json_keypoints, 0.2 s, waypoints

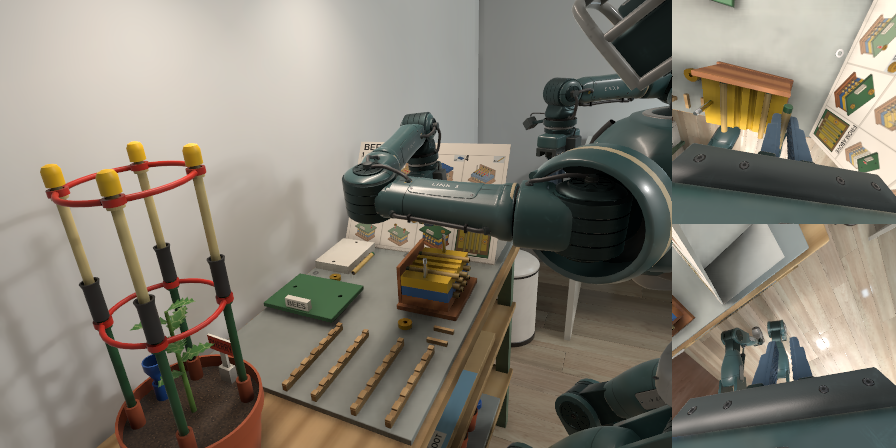R 329 -228 194, 0 1 -100, 3 -100 -1, 18. L 459 69 165, -8 -4 -100, 39 -92 1, 10. Base. Camera -202 807 566, 75 -54 -37, -61 -78 -11
{"right": {"points": [329.1, -229.4, 313.8, 328.0, -209.3, 194.0, 329.1, -246.8, 193.6]}, "left": {"points": [468.7, 73.8, 284.3, 465.1, 54.9, 164.9, 453.4, 83.0, 164.7]}, "base": [0.0, 0.0, 0.000]}

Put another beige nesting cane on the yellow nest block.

{"right": {"points": [328.6, -228.8, 314.4, 328.7, -209.0, 194.6, 330.0, -246.5, 194.3]}, "left": {"points": [423.1, 148.0, 276.3, 417.2, 133.7, 156.8, 409.4, 152.6, 156.7]}, "base": [0.0, -0.2, 0.000]}
